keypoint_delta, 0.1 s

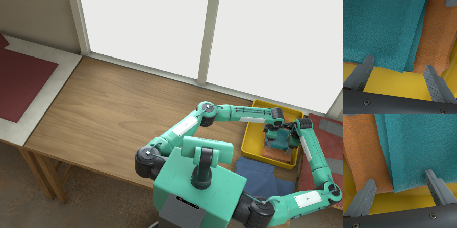R 694 1728 1061, -8 100 2, 23 0 97, 76. L 592 1713 1092, 7 100 -2, -23 0 -97, 78. Base. Camera 1780, 3 81 59, 100 -3 0

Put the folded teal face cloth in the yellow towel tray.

R500500500 L499501496497500492501501507 B500500500
